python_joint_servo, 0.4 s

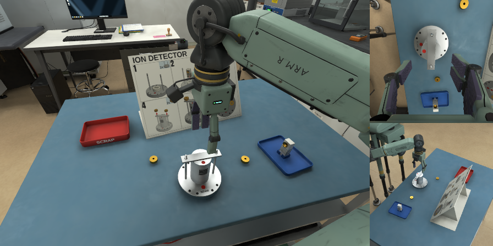R joints 86 112 -57 119 -54 105 -51, 542 -109 189, 0 -1 -100, 100 9 0, 74. Torso joints 530. Base. Head -9 40. Camera 240 -12 489, 76 -11 -64, -15 -99 0
arm.servo_j([1.506, 1.952, -0.997, 2.075, -0.947, 1.840, -0.894])
arm.gripper.move(0.074)
torso.move(0.530)
base.move(0.000, 0.000, 0.000)
head.move(-0.151, 0.699)

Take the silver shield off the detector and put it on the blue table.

arm.servo_j([1.497, 1.925, -1.006, 2.112, -0.962, 1.822, -0.841])
head.move(-0.149, 0.699)
